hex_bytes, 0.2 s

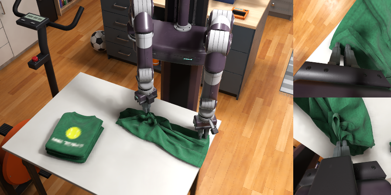R -18 1092 1061, 0 100 3, -83 2 -55, 4. L 245 1166 956, 0 100 1, -99 0 -11, 15. Base. Camera 1984, -1 69 72, 100 1 0

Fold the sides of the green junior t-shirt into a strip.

8578D77448167CF6D3FFF800800800800800800D64800800800
